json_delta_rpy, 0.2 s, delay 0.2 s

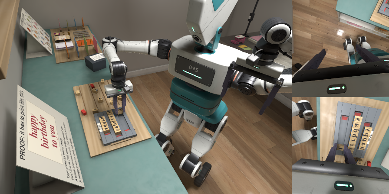R 412 -240 61, 0 0 -100, 90 -44 0, 29. L 280 265 335, 0 0 -100, 0 -100 0, 128. Base. Camera 928 330 779, -61 -48 -63, -64 76 5

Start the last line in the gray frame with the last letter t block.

{"right": {"position": {"x": -0.7, "y": -0.8, "z": -6.3}, "grip": 0.01}}
